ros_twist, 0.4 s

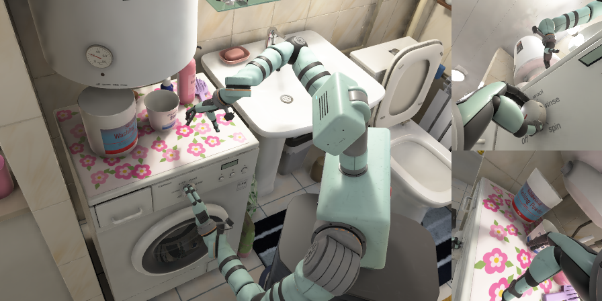R 540 -178 938, 0 0 -100, 100 0 0, 81, tips 13 -10 103, 18 89 104, 3 90 105. L 534 -52 751, 71 -71 0, -21 -22 -95, 38, tips 14 -14 104, 17 -64 105, 3 -65 105. Camera 272 726 1825, 14 -68 -72, -96 -28 8

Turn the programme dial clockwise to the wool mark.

right_twist: {linear: {x: 0.001, y: 0.001, z: 0.000}, angular: {x: 0.00, y: 0.00, z: 0.00}}
right_gripper: {position: 0.081}
right_thumb: {thumb_x: 0.000, thumb_y: 0.000, thumb_z: 0.000}
right_index: {index_x: 0.000, index_y: 0.000, index_z: 0.000}
right_middle: {middle_x: 0.000, middle_y: 0.000, middle_z: 0.000}
left_twist: {linear: {x: 0.001, y: -0.002, z: 0.001}, angular: {x: 1.18, y: -1.17, z: 0.01}}
left_gripper: {position: 0.023}
left_thumb: {thumb_x: -0.002, thumb_y: 0.011, thumb_z: 0.003}
left_index: {index_x: 0.001, index_y: -0.009, index_z: 0.004}
left_middle: {middle_x: 0.001, middle_y: -0.001, middle_z: 0.004}
